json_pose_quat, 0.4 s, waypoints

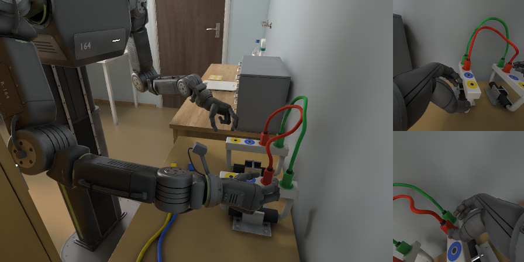R 626 -118 917, 34 91 -23, 94 -35 0, 28, tips 13 19 104, 20 59 106, 5 59 105, -9 34 55, -18 33 50. L 471 94 908, 38 -67 -64, -90 -43 -9, 40, tips 12 -13 104, 20 -66 105, 5 -66 105, -8 -34 55, -18 -33 50. Base. Camera 639 -521 1246, -34 80 -49, 92 40 0
{"right": {"position": [0.626, -0.118, 0.917], "rotation": [0.352, -0.645, -0.448, -0.509], "gripper": 0.028, "thumb": [0.013, 0.019, 0.104], "index": [0.020, 0.059, 0.106], "middle": [0.005, 0.059, 0.105], "ring": [-0.009, 0.034, 0.055], "little": [-0.018, 0.033, 0.050]}, "left": {"position": [0.471, 0.094, 0.908], "rotation": [0.190, 0.754, -0.501, 0.380], "gripper": 0.040, "thumb": [0.012, -0.013, 0.104], "index": [0.020, -0.066, 0.105], "middle": [0.005, -0.066, 0.105], "ring": [-0.008, -0.034, 0.055], "little": [-0.018, -0.033, 0.050]}, "base": [0.000, 0.000, 0.000]}

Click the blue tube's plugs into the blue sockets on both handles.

{"right": {"little": [-0.018, 0.033, 0.049]}, "left": {"position": [0.395, 0.057, 0.868], "rotation": [0.053, 0.798, -0.571, 0.184], "thumb": [0.013, -0.013, 0.104], "middle": [0.006, -0.066, 0.106], "ring": [-0.008, -0.034, 0.054]}}
